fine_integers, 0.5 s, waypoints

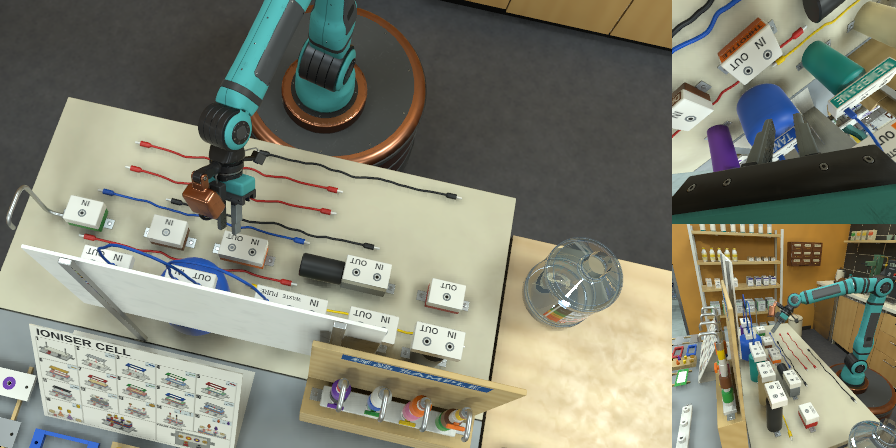R 707 63 977, 60 29 -75, 0 93 36, 27. Base. Camera 1116 418 2494, -32 -10 -94, -43 90 5
70679,6296,97676,1607,24616,4612,2668,0,0,0

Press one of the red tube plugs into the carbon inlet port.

60835,11782,93131,9525,26614,5379,2668,-16,-4,1
